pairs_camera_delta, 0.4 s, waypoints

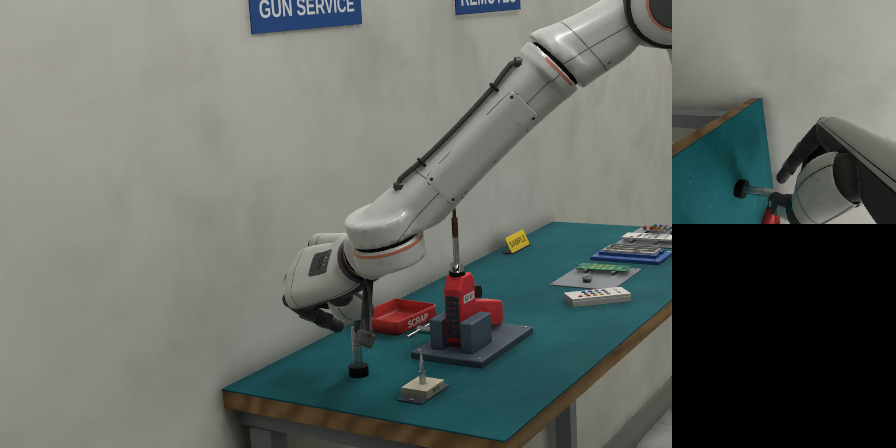R 16 142 1517, 32 47 82, -91 -8 41, 5, tips 21 47 176, 22 86 178, 8 63 104, -14 58 91, -31 57 83. Base. Camera 1305, -7 -98 -20

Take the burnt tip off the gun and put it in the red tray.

position x=+93 y=-113 z=+24 rotation rx=-11.5 ry=-7.8 rz=+3.5 grip=-1 thumb thumb_x=+0 thumb_y=+1 thumb_z=+0 index index_x=+0 index_y=-1 index_z=+0 middle middle_x=+0 middle_y=-1 middle_z=+1 ring ring_x=+0 ring_y=+0 ring_z=+2 little little_x=+1 little_y=+0 little_z=+1
